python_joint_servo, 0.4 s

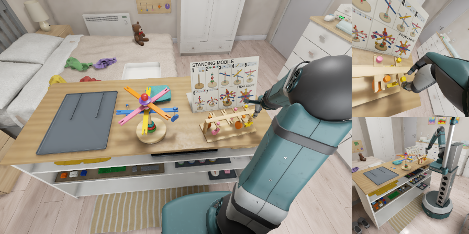R joints 34 19 119 4 0, 505 -287 929, 2 -1 -100, 82 -57 2, 14, tips 15 26 124, 15 67 125, 6 43 74. Torso joints 577. Base. Head -6 50. Camera 17 165 1525, 64 -6 -77, -10 -100 0
arm.servo_j([0.602, 0.325, 2.074, 0.075, -0.001])
arm.gripper.move(0.014)
arm.move_thumb(0.015, 0.026, 0.124)
arm.move_index(0.015, 0.067, 0.125)
arm.move_middle(0.006, 0.043, 0.074)
torso.move(0.577)
base.move(0.000, 0.000, 0.000)
head.move(-0.096, 0.873)

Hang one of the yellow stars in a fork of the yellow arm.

arm.servo_j([0.600, 0.363, 2.077, 0.031, 0.001])
arm.gripper.move(0.013)
arm.move_middle(0.006, 0.044, 0.074)
head.move(-0.097, 0.872)
